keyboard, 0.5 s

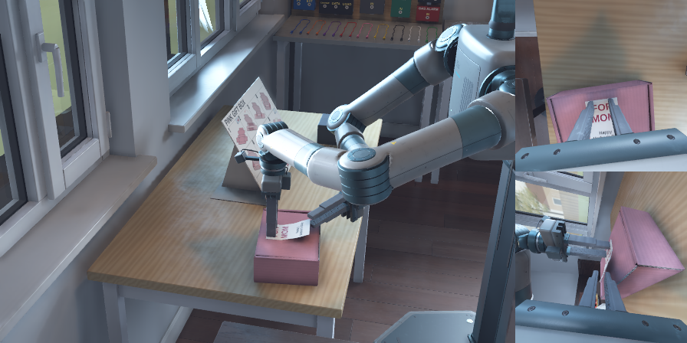R 152 896 1539, -77 15 -62, 12 99 9, 15. L 41 913 1523, 0 100 0, 10 0 99, 34. Base. Camera 1000, 0 44 90, 100 0 0

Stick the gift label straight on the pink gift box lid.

R> d70 r21 w57 L> d21 r10 s1
